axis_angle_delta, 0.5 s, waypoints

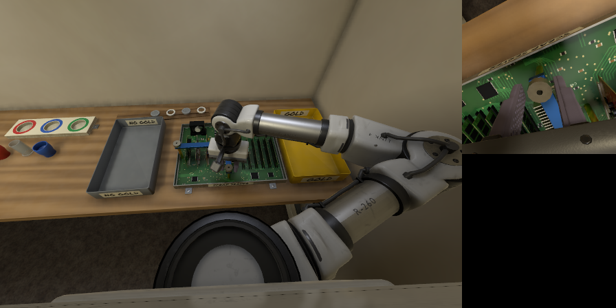R 554 -9 897, 0 0 -100, 17 99 0, 34. Base. Head -2 54. Camera 243 -3 1411, 58 -2 -81, -4 -100 0

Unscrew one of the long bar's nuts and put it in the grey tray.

position: 0.0 0.0 0.0; rotation: 0.00 0.00 -1.00 65.4
